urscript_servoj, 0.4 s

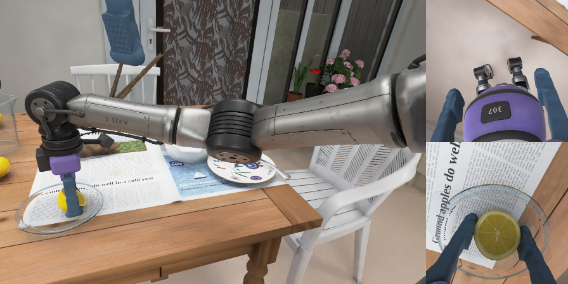R joints 60 17 -46 52 -133 95 -31, 637 -240 31, 0 0 -100, -79 61 0, 55. L joints 113 1 -78 86 113 -103 90, 372 -62 377, 0 0 -100, 0 -100 0, 100. Torso joints 177. Camera 212 70 414, 33 -83 -44, -91 -41 9
servoj([1.0445, 0.2945, -0.8024, 0.9001, -2.3276, 1.6610, -0.5487]) # right
rq_move(116) # right
servoj([1.9690, 0.0241, -1.3609, 1.5061, 1.9649, -1.7986, 1.5702]) # left
rq_move(0) # left
set_torso([0.177])

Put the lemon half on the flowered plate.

servoj([1.0507, 0.2986, -0.8009, 0.9123, -2.3235, 1.6751, -0.5436]) # right
rq_move(124) # right
